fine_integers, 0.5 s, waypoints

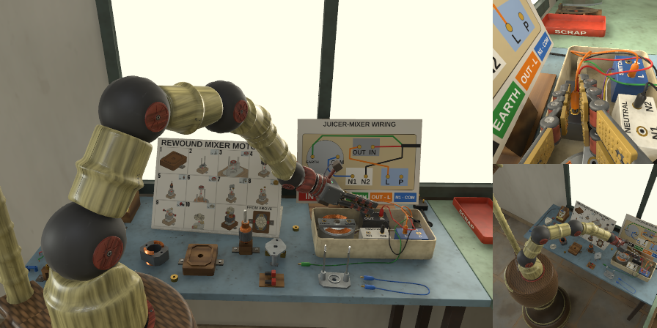R 864 -147 105, 63 -63 -45, -70 -72 3, 10. Base. Camera -227 -553 792, 70 57 -44, 63 -78 -2
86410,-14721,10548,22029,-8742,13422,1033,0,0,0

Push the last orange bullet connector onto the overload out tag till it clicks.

85753,-14222,9948,22189,-8785,13246,45,-25,62,6
